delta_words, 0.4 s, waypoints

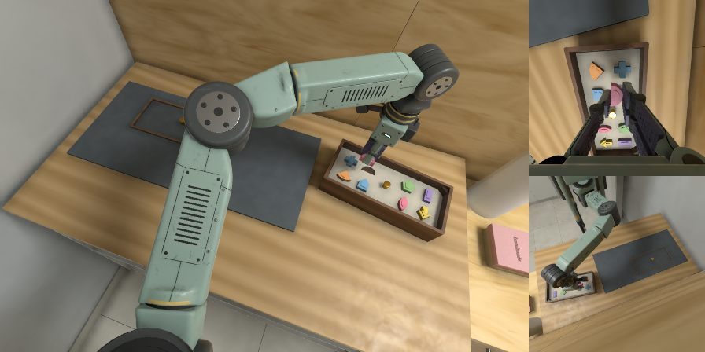R 293 546 379, -1 100 -1, 53 1 85, 18. Base. Camera 660, 5 87 49, 100 -5 0

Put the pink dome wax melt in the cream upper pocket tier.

R right 26 down 31 away 2 ccw 3 close 17 B500500500
